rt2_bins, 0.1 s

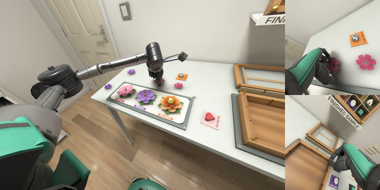R 558 -287 969, 0 0 -100, 100 -1 0, 0, tips 14 41 123, 19 52 126, 6 44 68, -10 41 61, -21 40 55. L 602 226 835, 0 -1 -100, -90 -44 0, 26, tips 17 -19 106, 16 -76 108, 6 -44 71, -10 -40 63, -21 -39 56. Base. Head 31 30. Camera 202 47 1164, 57 45 -69, 50 -86 -15

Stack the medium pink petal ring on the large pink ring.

0 128 128 128 128 128 128 255 128 128 128 128 128 128 128 128 128 128 128 128 128 128 128 119 140 136 128 128 120 193 128 128 128 128 128 128 128 128 127 128 127 127 128 128 128 128 128 128 128 128
